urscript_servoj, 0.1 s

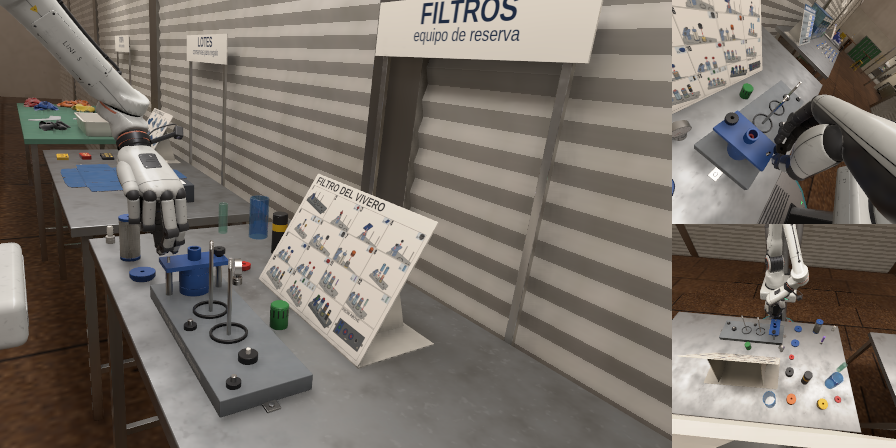R joints -29 1 133 -61 77 110, 429 50 150, 0 0 -100, 18 -98 0, 16, tips 22 48 176, 34 87 178, 9 84 178, -14 60 79, -31 60 73. Torso joints 587. Base. Camera 196 -915 507, 53 79 -29, 84 -53 9
servoj([-0.5001, 0.0253, 2.3212, -1.0586, 1.3353, 1.9155])
rq_move(225)
set_thumb([0.022, 0.048, 0.176])
set_index([0.034, 0.087, 0.178])
set_middle([0.009, 0.084, 0.178])
set_ring([-0.014, 0.060, 0.079])
set_little([-0.031, 0.060, 0.073])
set_torso([0.587])
set_base([0.000, 0.000, 0.0000])

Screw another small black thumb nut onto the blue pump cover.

servoj([-0.5011, 0.0283, 2.3194, -1.0582, 1.3344, 1.9174])
rq_move(253)
set_thumb([0.023, 0.060, 0.173])
set_index([0.033, 0.080, 0.176])
set_middle([0.009, 0.079, 0.176])
set_ring([-0.015, 0.060, 0.079])
set_little([-0.031, 0.059, 0.073])
set_base([0.000, 0.000, 0.0002])
